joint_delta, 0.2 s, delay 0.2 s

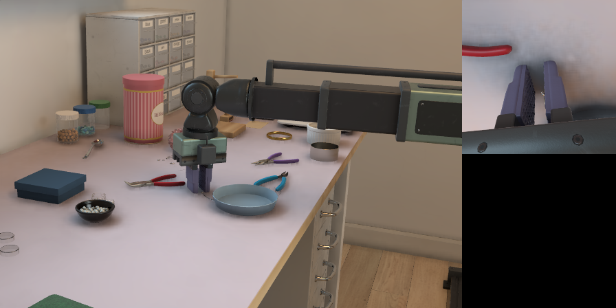R joints -8 121 107 -1 -89 55, 675 81 13, 1 -1 -100, -73 -68 0, 14. Torso joints 476. Camera 222 1217 433, 31 -91 -28, -94 -33 4

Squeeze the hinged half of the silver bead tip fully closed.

R494498498495496556504
